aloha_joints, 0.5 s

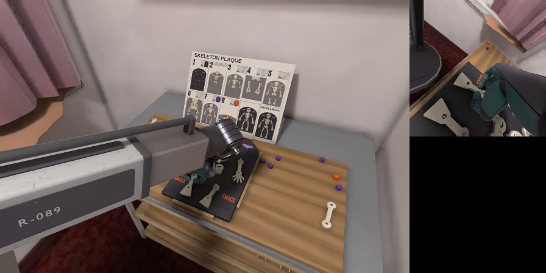R joints 4 72 118 30 -92 -121, 553 48 803, -3 -5 -100, -41 91 -3, 0, tips 18 36 104, 19 58 104, 7 33 75, -8 29 68, -17 31 60. Torso joints 691. Base. Camera 297 -323 1382, 49 57 -66, 72 -69 -6
[0.068, 1.256, 0.118, 0.516, -1.605, -2.117, 0.00, 0.018, 0.036, 0.104, 0.019, 0.058, 0.104, 0.007, 0.033, 0.075, -0.008, 0.029, 0.068, -0.017, 0.031, 0.060, 0.691, 0.000, 0.000, 0.000]

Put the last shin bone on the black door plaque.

[0.069, 1.236, 0.122, 0.516, -1.588, -2.127, 0.00, 0.018, 0.038, 0.102, 0.019, 0.055, 0.102, 0.007, 0.033, 0.075, -0.009, 0.029, 0.067, -0.017, 0.031, 0.061, 0.691, 0.000, 0.000, 0.000]
